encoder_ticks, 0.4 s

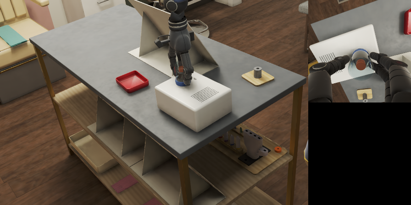R joints 144 -6 -138 111 -24 35 -128, 636 136 136, 0 1 -100, 88 -47 0, 54, tips 0 -39 176, 15 38 178, -15 37 178. Torso joints 590. Base. Camera -237 979 844, 65 -52 -55, -69 -72 -14
3688,1984,483,3307,1774,2450,593,54,0,-39,176,15,38,178,-15,37,178,590,0,0,2048

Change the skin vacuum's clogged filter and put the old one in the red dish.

3624,2040,572,3300,1626,2427,1068,56,0,-40,176,15,38,178,-15,39,178,590,0,0,2048
